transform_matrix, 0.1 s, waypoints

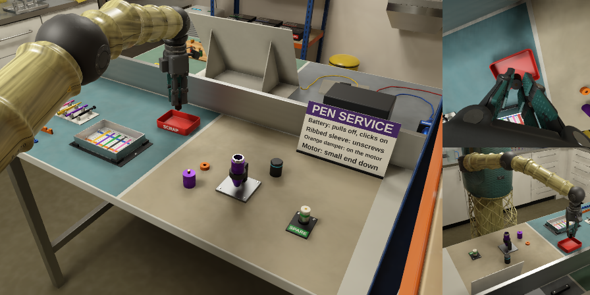R 1002 63 106, -3 0 -100, -55 -83 1, 18. Base. Camera 193 -623 632, 69 45 -56, 55 -84 1
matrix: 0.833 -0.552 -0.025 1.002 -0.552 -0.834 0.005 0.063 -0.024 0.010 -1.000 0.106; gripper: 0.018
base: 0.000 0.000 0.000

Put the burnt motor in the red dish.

matrix: 0.832 -0.554 -0.020 1.002 -0.554 -0.833 0.007 0.066 -0.020 0.006 -1.000 0.082; gripper: 0.014
base: 0.000 0.000 0.001
